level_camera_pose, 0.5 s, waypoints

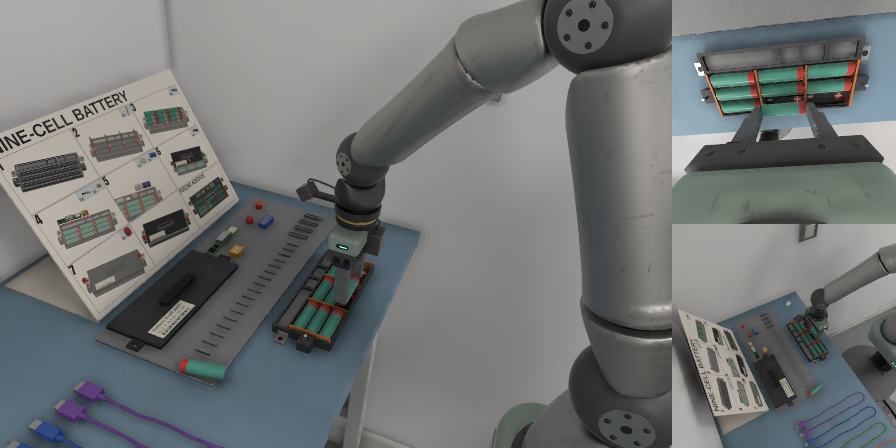R 62 529 648, 0 100 0, 37 0 93, 64. Camera 1379, 4 54 84, 100 -8 0
R515632412500600500537500593064

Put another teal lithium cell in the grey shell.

R515634412500600500537500593055
